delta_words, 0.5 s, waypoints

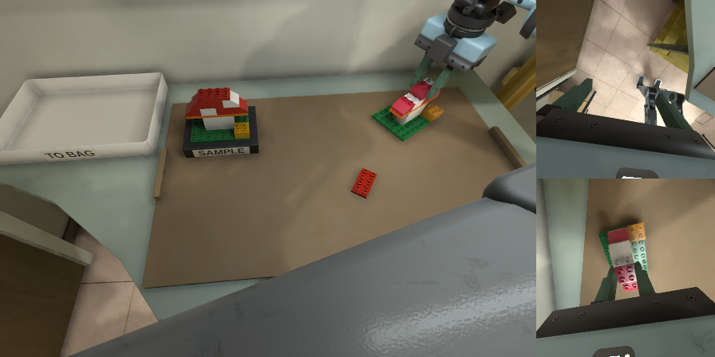R 332 352 449, -1 100 1, 57 1 -82, 30. L -421 317 -5, 0 100 0, 94 0 34, 110. Base. Head -20 58. Camera 453, 0 85 53, 100 0 0

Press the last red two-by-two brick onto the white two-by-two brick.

R down 4 open 11 L right 0 B500500500
